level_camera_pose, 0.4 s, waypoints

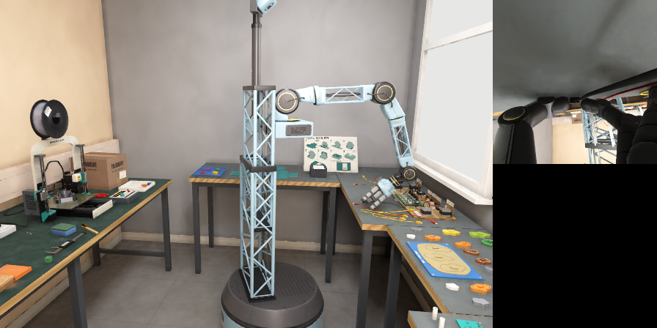R 688 625 1855, -73 66 18, -34 -13 -93, 17, tips 0 -21 157, 30 125 156, 0 20 160, -30 122 160. Base. Camera 635, 0 21 98, 100 0 0
R672656714427566518466487407017t500500500i500500500m500500500r500500500 B500500500

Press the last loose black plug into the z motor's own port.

R672657714427566518466487407000t500504501i500499501m500492499r500503497
